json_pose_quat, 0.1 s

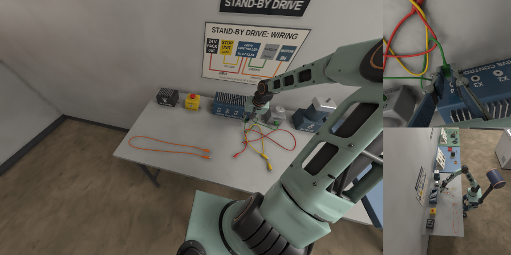R 569 -33 68, 25 1 -97, 0 100 1, 15. Base. Camera -7 154 642, 59 16 -79, 25 -97 0
{"arm": {"position": [0.569, -0.033, 0.068], "rotation": [0.126, 0.001, 0.992, 0.004], "gripper": 0.015}, "base": [0.000, 0.000, 0.000]}

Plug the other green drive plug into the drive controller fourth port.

{"arm": {"position": [0.578, -0.029, 0.061], "gripper": 0.000}}
